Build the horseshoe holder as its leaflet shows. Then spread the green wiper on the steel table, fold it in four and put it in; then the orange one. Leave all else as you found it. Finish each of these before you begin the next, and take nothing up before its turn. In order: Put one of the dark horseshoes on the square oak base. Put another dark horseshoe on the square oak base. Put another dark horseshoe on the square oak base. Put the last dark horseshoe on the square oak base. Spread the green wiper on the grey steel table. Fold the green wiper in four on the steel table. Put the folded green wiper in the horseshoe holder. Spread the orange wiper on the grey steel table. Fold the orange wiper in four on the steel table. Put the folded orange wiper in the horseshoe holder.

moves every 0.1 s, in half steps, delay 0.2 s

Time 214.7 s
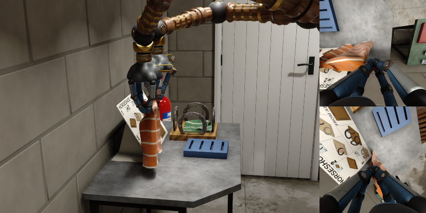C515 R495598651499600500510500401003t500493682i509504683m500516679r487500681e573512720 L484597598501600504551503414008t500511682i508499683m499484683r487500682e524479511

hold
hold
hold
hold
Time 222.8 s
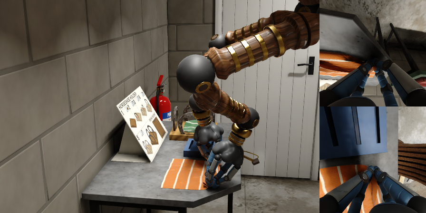C515 R558668636528595512548497412002t500494682i508505683m500516679r488501681e573551712 L547668580456590502561531427008t500511682i508500683m499484683r488500682e525550509

R482454504498508507500m500481489 L480454505494494496500t500484492i479500489m501522488r520500489e486458503
R475436508497512510500 L473434509492492494500t500488494i484500492m501518491r515500492e483444506
R468424511497514510500 L465424510492490494500i485500493m501517492e484436503
R460420512496514508500 L458422512492490494500t500487493i483500491m501519490r516500491e485434501
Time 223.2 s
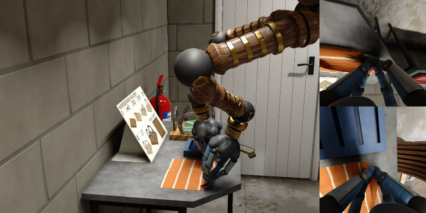C515 R554661637525596510544498410002t500494682i508505683m500516679r488501681e574548714 L543661581458591498564528429008t500511682i508500683m499484683r488500682e523546509

R453420512496512508500 L451420512491488492500t500486492i481500490m501520489r518500490e489434504
R449420513496510508500 L445420512490486491500t500485491i479500489m501522488r520500489e490432501
R448420514496510508500 L442420516491486492500t500483491i478500489m501523487r521500488e492438503
R448420514494510508500 L444420515491486492500t500482490i476500487m501525486r523500487e494440508
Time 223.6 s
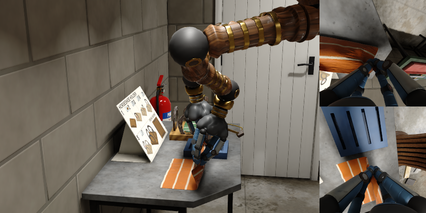C515 R544643639519598505535498406002t500494682i508505683m500516679r488501681e577538721 L533643584463592488571520433008t500511682i508500683m499484683r487500682e520531509

R446420514495510510500 L444420515491486492500t500484492i479500489m501522488r520500489
R446420514497512510500e503462509 L442420516490486491500t500483491i477500488m501524487r522500488
R444422515496512508500e499460504 L439422514490486491500t500483490i476500487m501525486r522500487
R441426514494510508500e502464506 L436426516492486490500t500484492i479500489m501523488r520500489
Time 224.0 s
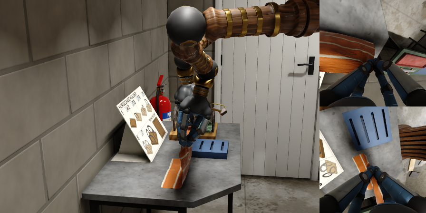C515 R532626643513599500528496404002t500494682i508505683m500516679r488501681e579529725 L521626587472593478579510440008t500511682i508500683m499484683r487500682e519517510

R439428514494510508500e498468501 L433428514492484488500t500486492i480500490m501521489r519500490
R436430518497510510500 L432430517493484486500t500489494i486500493m501516492r514500493
R434434516497510510500 L430434518493484486500t500488493i484500492m501518490r516500491
R430442518497510510500 L425442517494482487500t500486493i482500491m501520490r517500490
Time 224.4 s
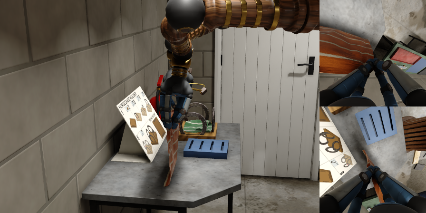C515 R518609646507600496520494402002t500494682i508505683m500516679r488501681e580520727 L506609590484594470586499449008t500511682i508500683m499484683r487500682e519508513

R425462517496510508500e482488485 L421462516494484489500t500485492i480500490m501521489r519500489e497500547
R425490517498508507500e475500475 L423490516495486491500t500484492i478500489m501523488r521500489e497514558
R435506514501506504500e472510474 L432506512497490497500t500484490i477501487m501525486r522500487e497524552
R450510509501504504500e477514476 L448512509497492499500t500483490i476501487r523500486e500522542
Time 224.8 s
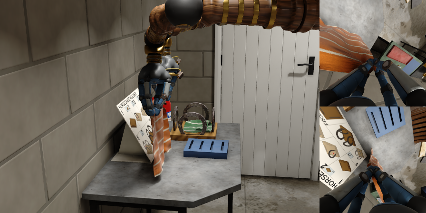C515 R501599650501600493513493401002t500494682i508505683m500516679r488501681e578515726 L489599594498593464591487461008t500511682i508499683m499484683r487500682e518505521

R470508504e483514482 L470510504
R492502501e493508492 L491502499
L501498496t500485491i479501489m501523487r521500488
Lt500488494i484501493m501518491r516500492
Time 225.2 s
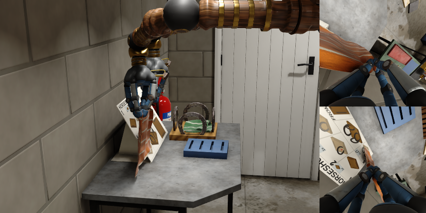C515 R491602653499600493511493401002t500494682i508505683m500516679r488501681e574517722 L479601597503593463593484466007t500511682i508499683m499484683r487500682e518509529

Lt500489495i486500494m501516492r515500493
hold
Li485500493
R499500498 L500500500
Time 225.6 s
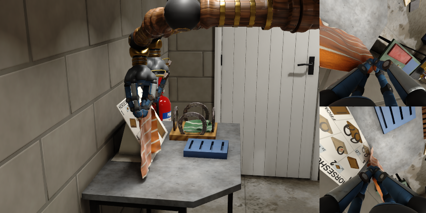C515 R491601653498600493511493401002t500494682i508505683m500516679r488501681e574516722 L479601597501593463593485465008t500511682i509500683m499484683r487500682e518508529

hold
hold
hold
hold
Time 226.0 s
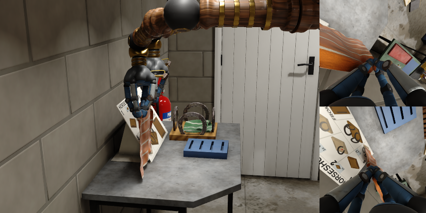C515 R491602653498600493511493401002t500494682i508505683m500516679r488501681e574517722 L479602597501593463593485465008t500511682i509500683m499483683r487500683e518508530

hold
L501498497
hold
hold
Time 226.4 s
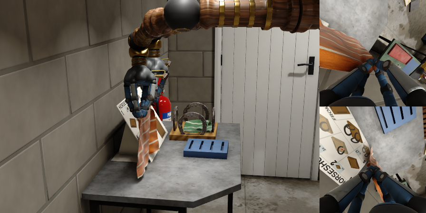C515 R491602653498600493511493401002t500494682i508505683m500516679r488501681e574517722 L479602597501593463593485465008t500511682i509500683m499483683r487500683e518508530

hold
hold
hold
hold
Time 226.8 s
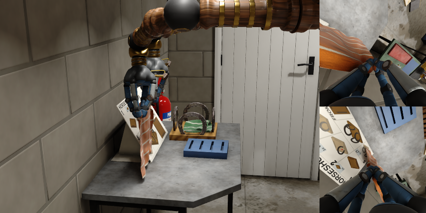C515 R491602653498600493511493401002t500494682i508505683m500516679r488501681e574517722 L479601597501593463593485465008t500511682i509500683m499483683r487500683e518508530

hold
hold
hold
hold
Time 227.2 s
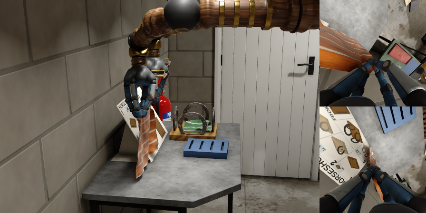C515 R491602653498600493511493401002t500494682i508505683m500516679r488501681e574517722 L479601597501593463593485465008t500511682i509500683m499483683r487500683e518508530

hold
hold
hold
R509510497 L511510496
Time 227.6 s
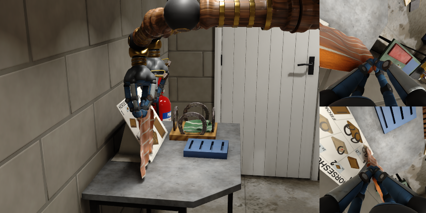C515 R491602653498600493511493401002t500494682i508505683m500516679r488501681e574517722 L479601597501593463593485465008t500511682i509500683m499483683r487500683e518508530

R521524495 L521526493501502502500
R539538491 L539540489501506504500
R554548486501498497500e509526508 L556548485502508506500
R566554482502494495500e506522504 L569554485503510508500
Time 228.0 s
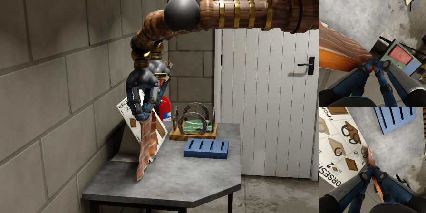C515 R494605652498600493511493401002t500494682i508505683m500516679r488501681e575518722 L482606596500593463592486464008t500511682i509500683m499483683r487500683e518510528

R570554482502494495500 L572556482503510509500e500520475
R570558482504492492500e505520502 L574558481506512511500t500488493i484500492m501518491r515500491e502520474
R570560482503490490500e501534496 L574560481508512510500t500487493i482500491m501519490r517500490e500526477
R569562481502488489500e500542494 L574562481508512510500t500488493i484500492m501518491r515501491e501530478
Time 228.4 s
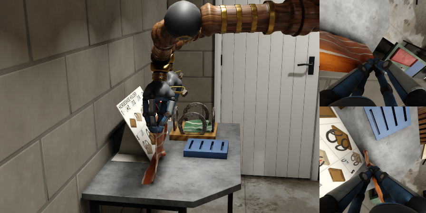C515 R508618649502600495514495401002t500494682i508505683m500516679r488501681e578523725 L496618593491593465590493457008t500511682i509500683m499483683r487499683e518514522

R569564481504488488500e497540491 L572564482508514510500t500489494i485500492m501517491r514501492e502534480
R566562482504488488500e493534486 L570562482508514510500i485500493m501517492e501536485
R566560482504486488500e490532484 L570560482509514508500e505538484
R564558482506486487500 L568558483510516509500e504536488
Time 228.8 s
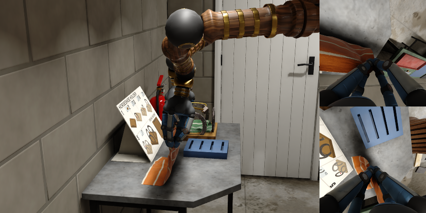C515 R524632645510599498523496403002t500494682i508505683m500516679r488501681e579530725 L512632590479594472585503448008t500511682i509500683m499484683r487500682e518519516

R562558483507486489500 L568560483508516510500
R561560486507486489500 L566560482508516510500
R561560486507486489500 L564560482510516509500
R554554486507486489500 L556554485510514509500t500488494i484500492m500517491r515501492e507542496
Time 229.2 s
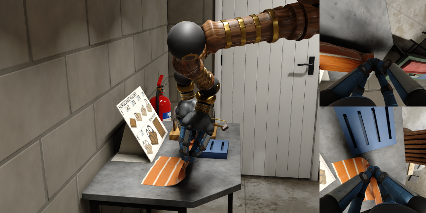C515 R538646642519598504533498406002t500494682i508505683m500516679r488501681e577537721 L526646587469593481578513438008t500511682i509500683m500484683r487500682e519528514

R547548484507486489500 L551550487510514509500i485500493
R544546487508486491500 L548548486511514509500r514500493
R542546488508488491500e482528466 L546546486511514509500t500487494i483500492m501518491r516500492
R539540489504490494500e487522473 L542540488509510508500t500488494i485500493m501517492r514501493
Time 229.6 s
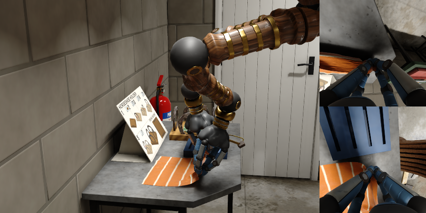C515 R549658640526596512543499410002t500494682i508505683m500516679r488501681e574544716 L538658584461592492569523431008t500511682i509500683m499484683r487500682e521538514

R537532490501490496500 L539532489506508504500i484500492m501517491r515501492
R529522492499492498500 L529522492503506503500i485500493r514501493
R520514495500496500500 L521514495503504501500e503510501
R512506498500498500500 L511506496
